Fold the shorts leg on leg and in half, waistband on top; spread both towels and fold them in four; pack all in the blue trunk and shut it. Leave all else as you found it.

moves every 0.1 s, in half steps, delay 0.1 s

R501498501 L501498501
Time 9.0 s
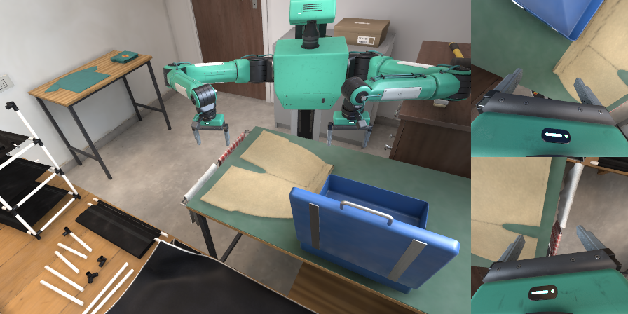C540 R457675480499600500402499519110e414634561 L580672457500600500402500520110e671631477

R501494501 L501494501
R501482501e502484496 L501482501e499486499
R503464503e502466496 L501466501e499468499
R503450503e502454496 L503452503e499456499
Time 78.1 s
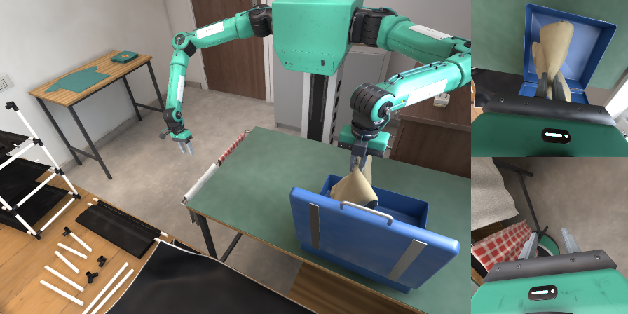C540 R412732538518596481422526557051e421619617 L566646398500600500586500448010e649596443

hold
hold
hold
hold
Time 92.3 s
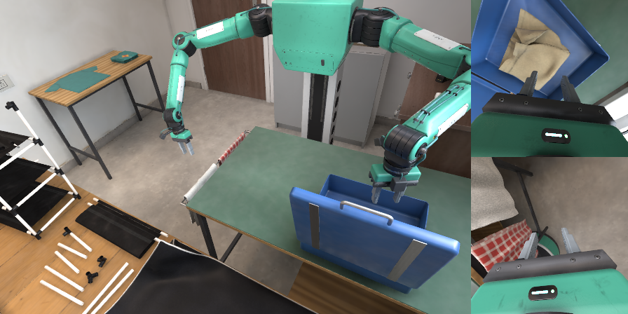C540 R412732538519596481422526557051e421619617 L588672392499600500600501496050e663608448

hold
hold
hold
L497498506500494500500
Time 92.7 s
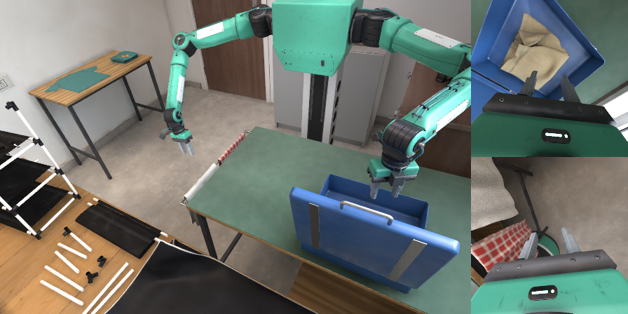C540 R412732538519596481422526557051e421620617 L588670393500600501600500498050e664606448

L492500512500488500500
L486502518499484501500
L482502522499478501500
L477504526500470500500
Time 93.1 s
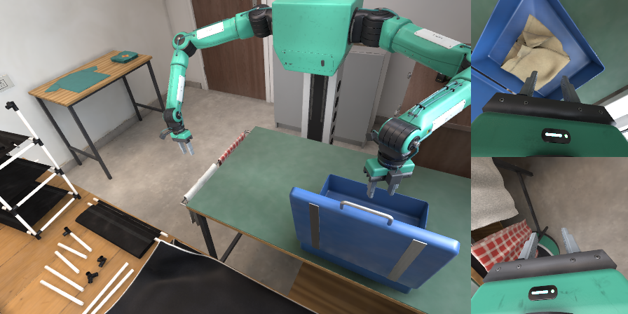C540 R412732538519596481422526557051e421620617 L586670396500600500600500508050e664606448

L473506530500466500500
L472506531500466500500
L472506531500464500500
L472506531500464500500
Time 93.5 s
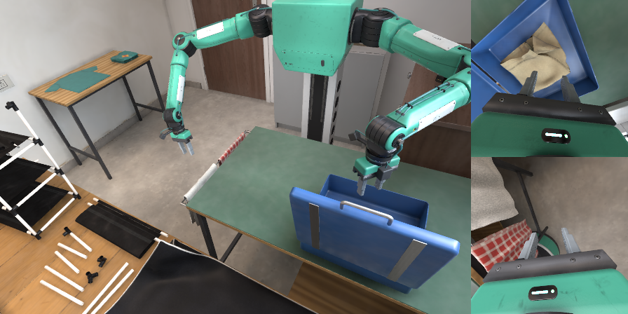C540 R412732538519596481422526557051e421620617 L580672402500600500595500532050e662607448

L470506530499464501500
L470508530499464501500e479500492
L472508531500464500500
L472506531500464500500
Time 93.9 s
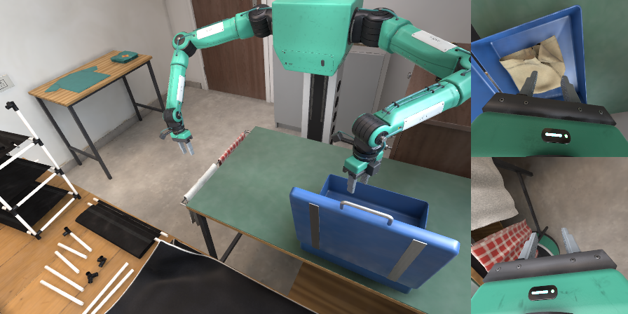C540 R412732538518596481422526557051e421620617 L573673408500600500582501557050e659608447

L470508530500464500500
L470510530500464500500
L472510528500466500500
L470508530500466500500
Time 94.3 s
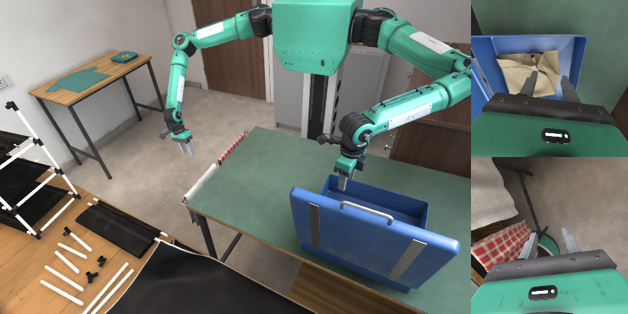C540 R412732538519596481422526557051e421620617 L567676415500600500564500577050e656609446

L470508527500466500500
L473508524500468500500
L478506520500474500500
L485504516500480500500
